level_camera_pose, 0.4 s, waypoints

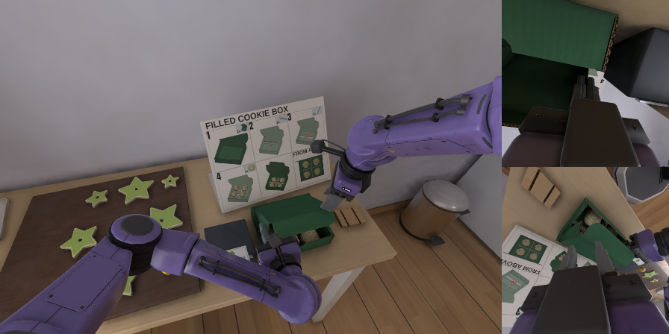R 197 486 371, -16 98 10, -37 3 -93, 36. L 40 581 343, -26 31 92, -96 3 -28, 6. Base. Head 5 45. Camera 668, 0 71 71, 100 0 0
R549621343484598510463503407036 L510645336474531592404503472006 B500500500 E500500

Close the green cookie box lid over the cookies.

R534623338500600490518490402036 L510645336475531592404503472005
